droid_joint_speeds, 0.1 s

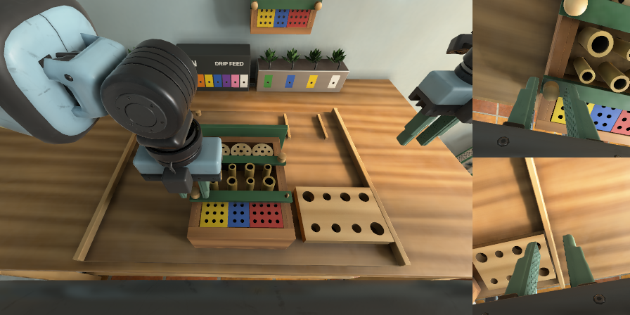R joints 152 65 -110 114 106 -93 47, 446 -341 165, 1 0 -100, -2 -100 0, 28. L joints 138 28 -98 126 104 -82 95, 361 77 115, 0 0 -100, -1 -100 0, 30. Torso joints 377. Base. Head 0 53. Camera 199 0 431, 60 0 -80, 0 -100 0

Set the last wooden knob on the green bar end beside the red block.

[-0.02, 0.00, -0.01, 0.01, -0.01, 0.02, 0.00, 0.75, 0.29, 0.04, 0.09, -0.18, 0.29, -0.12, -0.22, 0.73, 0.007, 0.000, 0.000, 0.00, 0.00, 0.00]
